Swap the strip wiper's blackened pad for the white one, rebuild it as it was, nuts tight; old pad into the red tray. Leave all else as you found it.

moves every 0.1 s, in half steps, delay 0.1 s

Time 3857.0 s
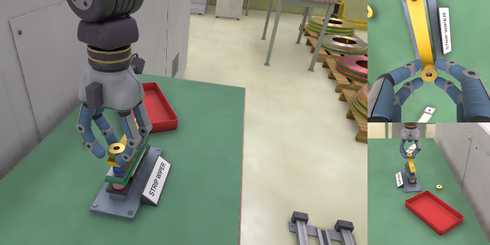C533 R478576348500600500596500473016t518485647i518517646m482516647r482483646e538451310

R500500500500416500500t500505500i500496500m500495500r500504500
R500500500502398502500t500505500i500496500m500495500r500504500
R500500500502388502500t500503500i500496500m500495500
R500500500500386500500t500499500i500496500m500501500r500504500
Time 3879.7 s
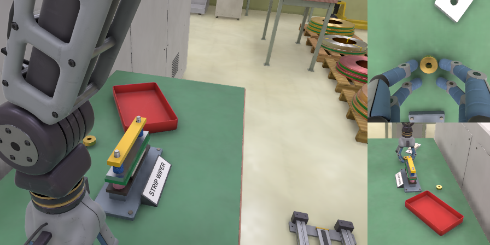C533 R470604311500600499402500518040t518471646i518528646m482523646r482477646e517461299

Ri500508501m500505501r500494501
Rt500498500i500503501
Rt500501500i500498500m500501500r500500501
Rt500507499i500491499m500493499r500507499
Rt500512498i500484497m500487497r500513497
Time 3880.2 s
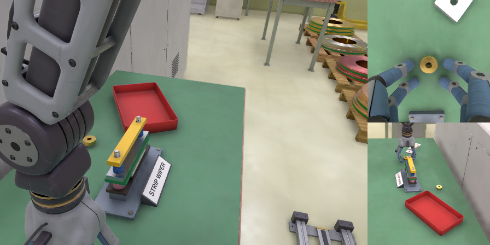C533 R470604311500600500402500518045t518469646i518531646m482525646r482475646e518460299

Rt500512497i500483496m500485496r500515496
R500500500t500507498i500490498m500494498r500506498
R500480500t500496502i500507502m500511503r500489503
R500456500t500493503i500511503m500515504r500485504
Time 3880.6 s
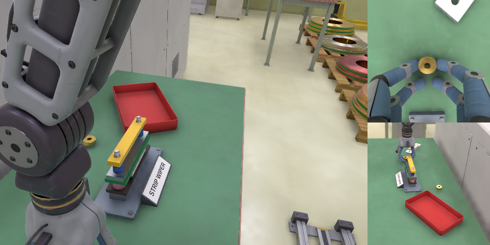C533 R470604311500600500402500518026t518477645i518519644m482513643r482486643e517461299

R500442500t500493502i500512503
R500462500t500497501i500505501
R500486500
Rt500501499i500498499
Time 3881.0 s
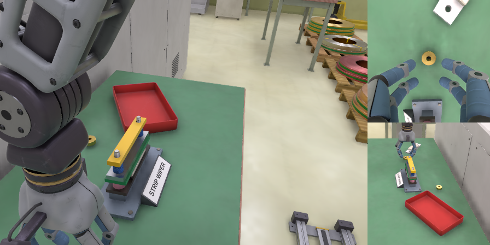C533 R470596311500600500402500518043t518471647i518530647m482527647r482472647e524456298

R500500500
R500486500
R500464500
R500432500
R502406500
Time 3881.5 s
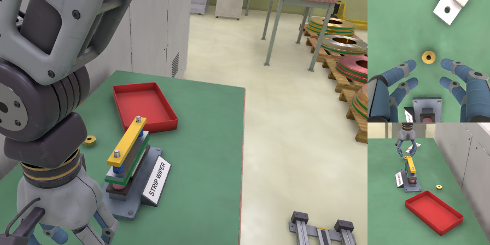C533 R470591311500600500402500518041t518472646i518528646m482528647r482472647e529453296

R502388502
R503382508
R507392529
R513408557
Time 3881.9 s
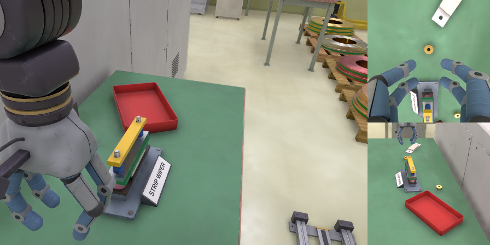C533 R470569312500600500402500518041t518472646i518528646m482528647r482472647e544446293

R518438586
R522466606
R524488616
R524498618
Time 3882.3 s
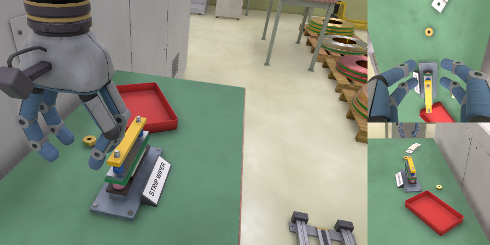C533 R473558327500600500402500518041t518472646i518528646m482528647r482472647e548445296

R526500616
R526502616
R522522600
R517554581
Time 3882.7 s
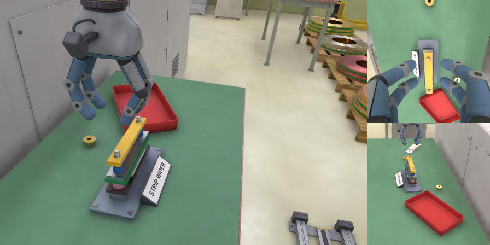C533 R479557353500600499402500518041t518472646i518528646m482528647r482472647e546448308

R510582549
R505596522
R500586502
R500562498
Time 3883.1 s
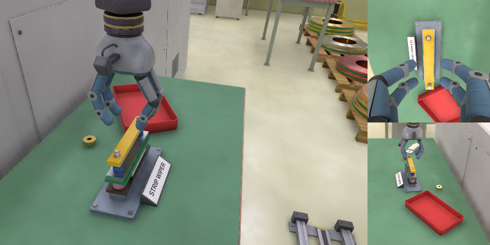C533 R481574362500600499402501518041t518472646i518528646m482528647r482472647e538454316

R500534498
R500514500
hold
hold
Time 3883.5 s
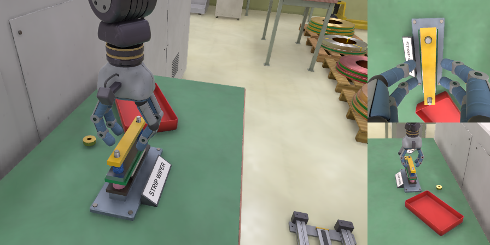C533 R481580362500600500402500518041t518472646i518528646m482528647r482472647e536455318

hold
Rm500499500r500501500
Rt500503500i500496500m500496500r500504500
Rt500507500i500493500m500492500r500508500
Rt500510500i500490500m500489500r500510500
Rt500511500i500489500m500488500r500512500
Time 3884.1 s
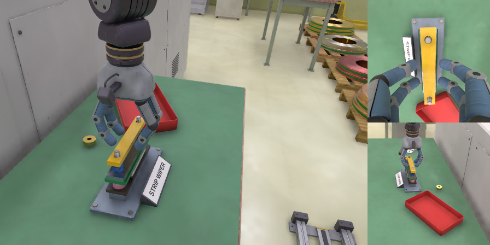C533 R481580362500600500402500518029t518478646i518523646m482521647r482478647e536455318

Rt500510500i500490500m500495500r500505500
Rt500504500i500495500m500500499r500500499
Rt500504498i500493497m500490496r500509496
Rt500511495i500482492m500478491r500520492
Rt500519491i500472486m500469486r500529487
Rt500520491i500472486m500470485r500530486
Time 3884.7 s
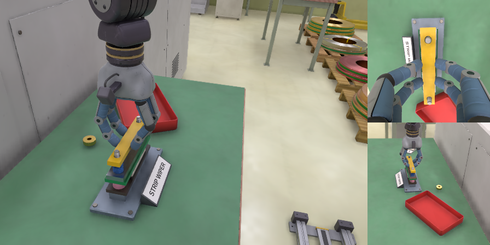C533 R481580362500600500402500518017t518484646i518516646m482516646r482483646e536455318

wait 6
R500480500502502502500
R500458500
R500436500
R506428499
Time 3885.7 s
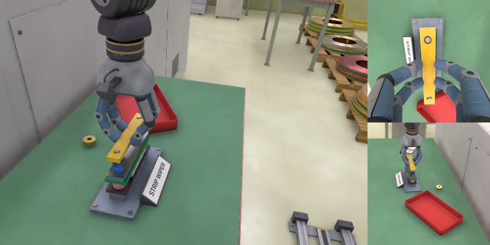C533 R481575362500600501402499519016t518484646i518516646m482516646r482484646e540452315

R540440493
R577464487
R603486482
R609502481
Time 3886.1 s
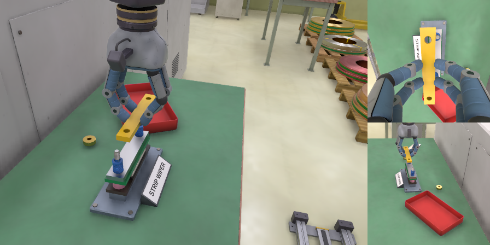C533 R491565360499600501402499519016t518484646i518516646m482516646r482484646e551447308

R605526482
R591550483
R563576489
R536594496
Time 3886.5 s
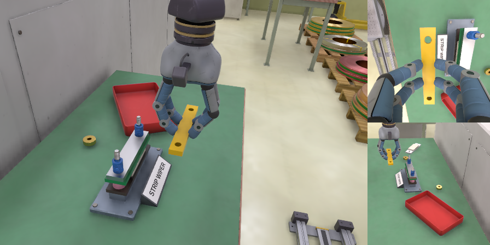C533 R511572356499600501402499519016t518484646i518516646m482516646r482484646e558445306

R516606500
R506606499
R500596500
R498580500
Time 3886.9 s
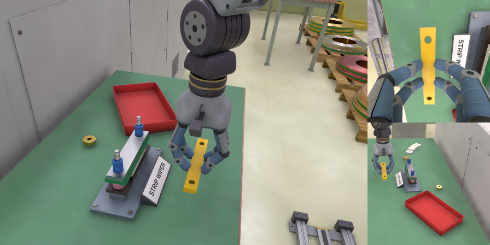C533 R514593356499600500402499518016t518484646i518516646m482516646r482484646e547451320

R500556500
R500534500
R500514500
hold
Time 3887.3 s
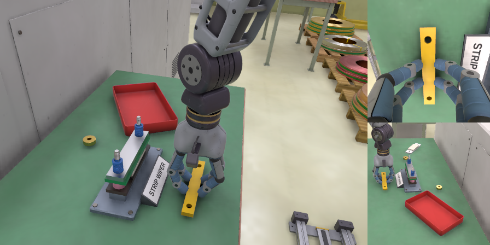C533 R514604356499600500402499518016t518484646i518516646m482516646r482484646e542456325

R500500500
hold
R500502500t500515493i500479490m500478490r500522490
Rt500505498i500492497m500492497r500508497
Rt500499500i500500501m500500501r500500501
Ri500501500m500501500r500499500
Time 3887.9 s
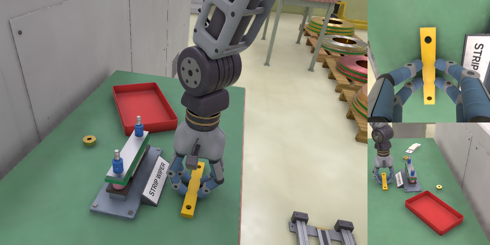C533 R514604356499600500402499518018t518483646i518517646m482517647r482483646e541456325

Rt500499500r500499500
Rr500499500
R500502500t500497500i500503500m500502500r500497500
Rt500493500i500507500m500508500r500492500
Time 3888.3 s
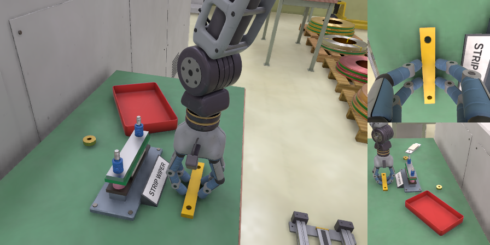C533 R514604356499600500402499518021t518482646i518519646m482518647r482482646e542456325

Rt500491500i500508500m500509500r500491500
Rt500492500m500509500r500491500
Rt500494500i500504500m500506499r500493500
Ri500503500m500504500r500495501
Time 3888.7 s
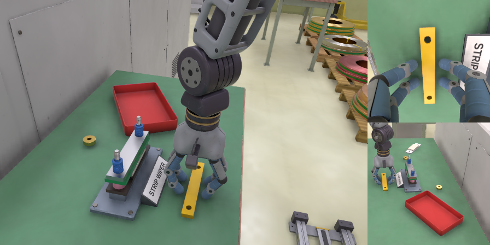C533 R514604356499600500402499518037t518473646i518526646m482527646r482474646e541456325

Ri500501500m500501500r500498500
Rt500507499i500489498m500489498r500510498
Rt500516496i500478493m500477493r500521494
Rt500522493i500470488m500470489r500529489
Rt500497501i500507502m500506502r500494502
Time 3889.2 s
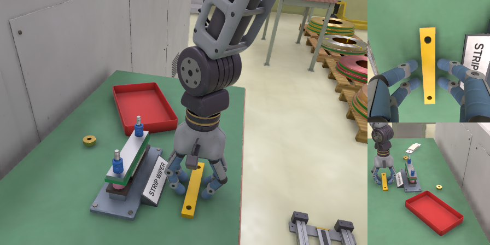C533 R514604356499600500402499518019t518481644i518516644m482516643r482482644e541456325

Rt500492503i500513504m500511504r500490504
Rt500491503i500515504m500513504r500489504
Rt500496502i500508502m500507502r500494502
Rm500501500r500495501
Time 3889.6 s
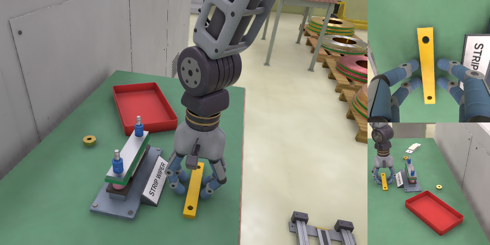C533 R514604356499600500402499518036t518474647i518526647m482526647r482476646e542456325

R500500500i500501500
R500482500
R500458500i500499500m500499500
R500422500t500501500i500498500r500501500
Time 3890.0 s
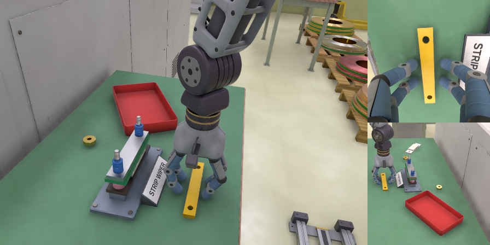C533 R514601356499600500402499518038t518474647i518528647m482526647r482472647e544454323

R500398498t500501499r500502499
R502382498
R500380498
R496380498r500501500
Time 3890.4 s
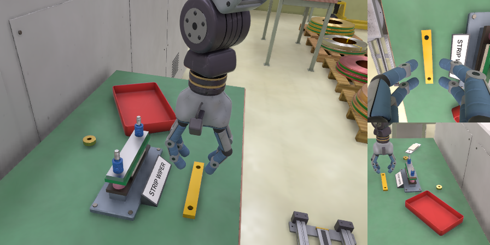C533 R514581356499600501402499518035t518475647i518526647m482526647r482474646e557445308

R485384496
R459398493
R428416490
R402448489
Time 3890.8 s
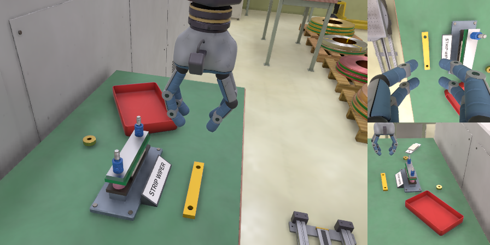C533 R508559355500600501402499519035t518475646i518526647m482526647r482475646e563442299

R390478489
R386510487
R396532488
R427566492
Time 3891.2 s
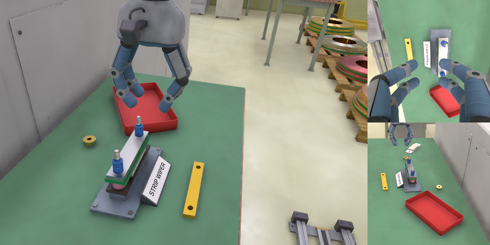C533 R489554353500600501402500519035t518475646i518526647m482526647r482475646e554445302

R459592497
R486608500
R496604500
R500582502
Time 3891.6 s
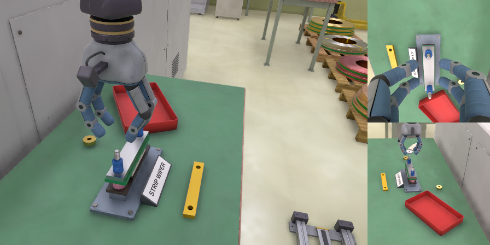C533 R479574352500600501402500519035t518475646i518526647m482526647r482475646e538452311

R500556502
R502528502
hold
hold
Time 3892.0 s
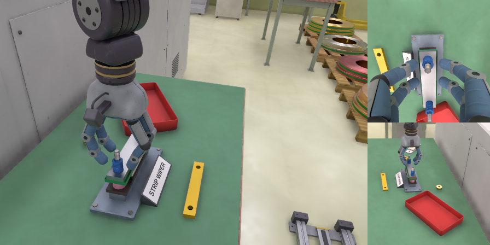C533 R479584352500600501402499519035t518475646i518526647m482526647r482475646e535454314

hold
Rt500503500i500495500m500496500r500503500
Rt500507500i500492500m500493500r500507500
Rt500510500i500489500m500490500r500510500
Rt500510500i500494499m500490500r500511500
